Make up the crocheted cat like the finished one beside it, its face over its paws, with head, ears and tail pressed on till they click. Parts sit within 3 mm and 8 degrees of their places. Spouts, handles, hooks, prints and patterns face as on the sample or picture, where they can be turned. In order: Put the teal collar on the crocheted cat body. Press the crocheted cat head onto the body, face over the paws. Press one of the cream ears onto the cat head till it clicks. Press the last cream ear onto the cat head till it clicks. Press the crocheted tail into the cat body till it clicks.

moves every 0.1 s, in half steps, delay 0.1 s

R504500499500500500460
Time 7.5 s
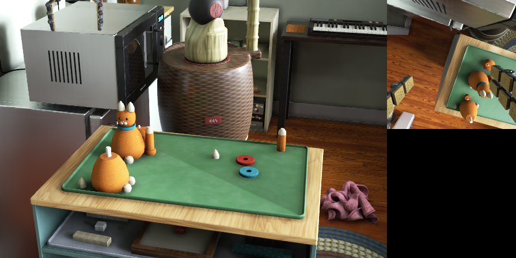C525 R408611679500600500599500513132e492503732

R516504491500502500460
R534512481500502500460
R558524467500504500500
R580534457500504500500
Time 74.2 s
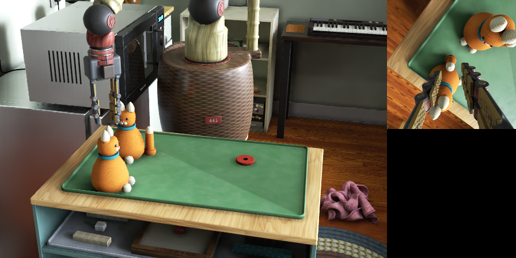C525 R437653612500600500586500551038e483527688

R503442505
R504470503
hold
hold
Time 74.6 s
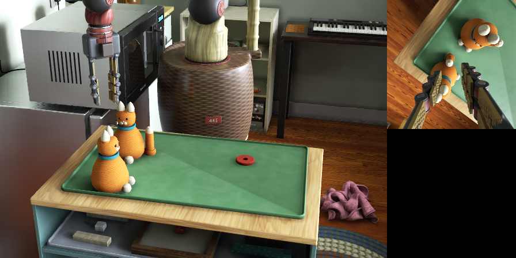C525 R437641613500600500586500551038e485522693

hold
hold
hold
hold
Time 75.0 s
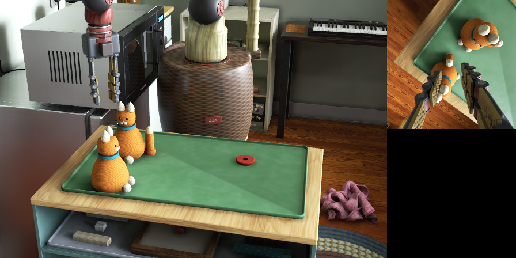C525 R437641613500600500586500551038e485522693

hold
hold
hold
hold
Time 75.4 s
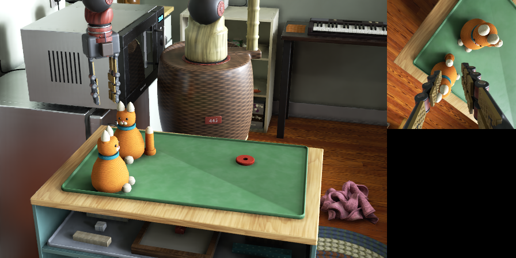C525 R437641613500600500586500551038e485522692

hold
hold
hold
hold
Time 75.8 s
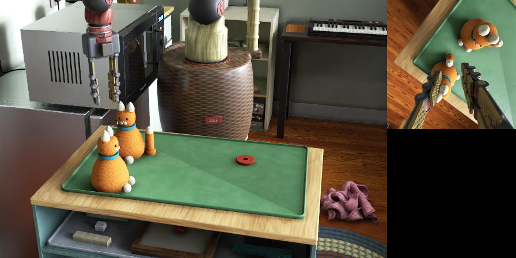C525 R437641613500600500586500551038e485522692

done
